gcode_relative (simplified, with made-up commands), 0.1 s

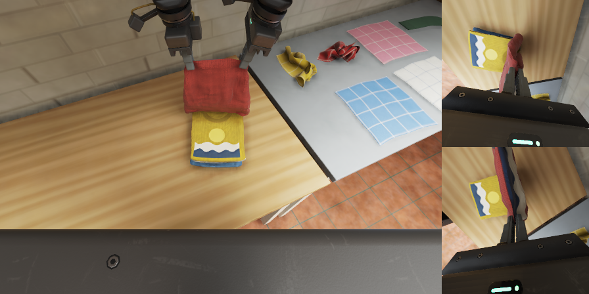R 577 -60 279, 8 26 -96, 100 1 9, 5. L 577 80 274, 9 -9 -99, 100 1 9, 5. Base. Head 0 60. Camera 117 0 638, 50 0 -87, 0 -100 0

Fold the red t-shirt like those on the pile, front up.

T1 G91 G1 X4.7 Y-0.2 Z7.7 A0.0 B0.8 C-0.1 S4.1
T2 G91 G1 X4.8 Y-0.7 Z7.5 A0.2 B0.7 C0.0 S4.6
